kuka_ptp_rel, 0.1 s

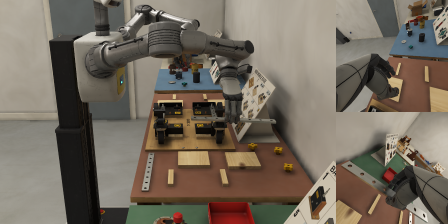R joints 96 71 -96 95 -101 102 -53, 585 -385 1054, -5 -1 -100, 4 -100 0, 20, tips 16 32 134, 25 68 135, 7 68 135, -11 68 132. L joints 93 99 -94 118 -95 104 -11, 431 481 1074, 28 4 -96, 62 -77 14, 36, tips 14 -24 134, 25 -77 135, 6 -77 135, -11 -77 131. Torso joints 736. Base. Camera 390 -1622 1508, -3 94 -33, 100 3 -2

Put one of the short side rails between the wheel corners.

R: PTP_REL {A1 1.98, A2 -2.07, A3 -1.71, A4 1.60, A5 1.98, A6 -0.01, A7 4.38}
R: GRIP(4.8)
L: GRIP(36.2)
